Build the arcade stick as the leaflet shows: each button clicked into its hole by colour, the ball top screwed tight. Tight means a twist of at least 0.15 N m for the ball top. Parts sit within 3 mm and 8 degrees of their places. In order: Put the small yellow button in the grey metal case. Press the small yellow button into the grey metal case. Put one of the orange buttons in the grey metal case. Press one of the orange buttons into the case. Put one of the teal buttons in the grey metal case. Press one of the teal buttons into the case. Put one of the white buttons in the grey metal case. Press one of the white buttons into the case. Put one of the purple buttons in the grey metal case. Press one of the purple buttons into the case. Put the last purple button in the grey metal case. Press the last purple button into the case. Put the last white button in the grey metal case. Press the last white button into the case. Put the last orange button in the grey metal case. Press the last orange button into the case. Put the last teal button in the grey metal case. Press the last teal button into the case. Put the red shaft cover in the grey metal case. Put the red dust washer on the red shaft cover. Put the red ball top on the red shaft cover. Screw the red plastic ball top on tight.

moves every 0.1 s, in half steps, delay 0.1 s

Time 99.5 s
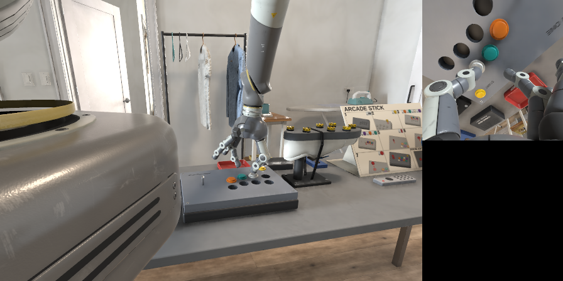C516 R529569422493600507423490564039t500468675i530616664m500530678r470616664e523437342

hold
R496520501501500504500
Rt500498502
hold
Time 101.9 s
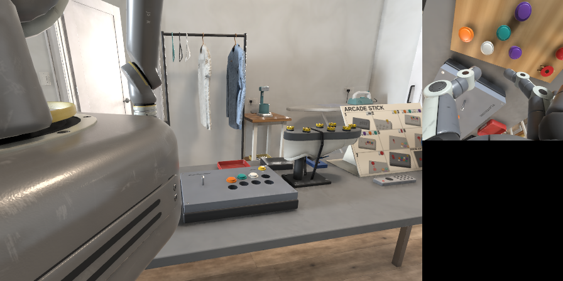C516 R453565393501600501430500571041t500467676i530624657m500531678r470624657e479412346

R407516470501504502500
R413518472500504500500
R425524477
R443534483
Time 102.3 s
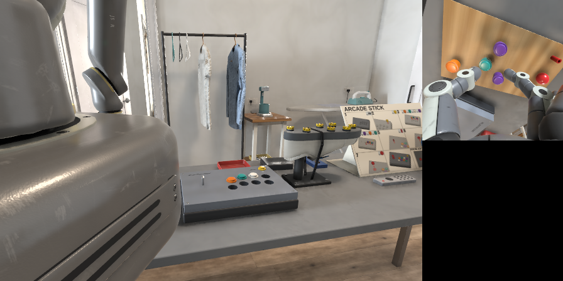C516 R432568387501600501432500573041t500467676i530624657m500531678r470624657e464412349

R464530489
R486516496
hold
hold
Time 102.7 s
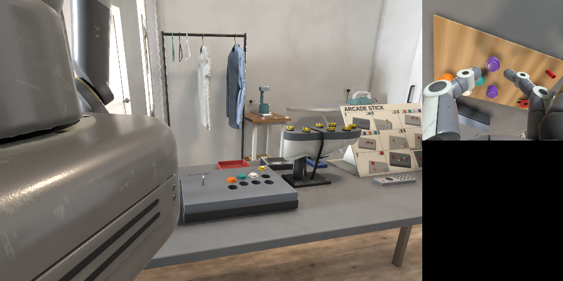C516 R426573385501600501432500573041t500467676i530624657m500531678r470624657e456416352

hold
R500520500
R499542502
R499542502
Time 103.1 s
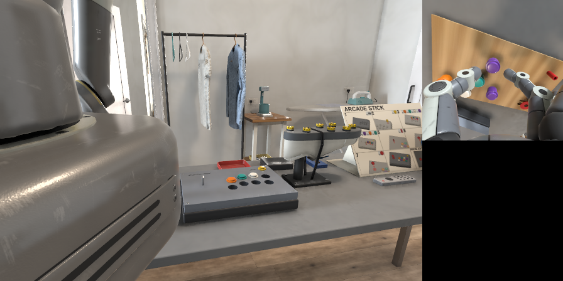C516 R426577385500600500432500573041t500467676i530624657m500531678r470624657e456417353

R501530502
R502516499501500502500
R502508499
R500504500
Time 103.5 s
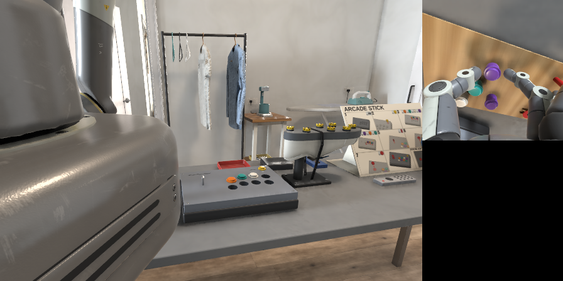C516 R426582385500600500432500573041t500467676i530624657m500531678r470624657e453423357

hold
hold
Rt500504500m500496500
Rt500505500
Rm500495500
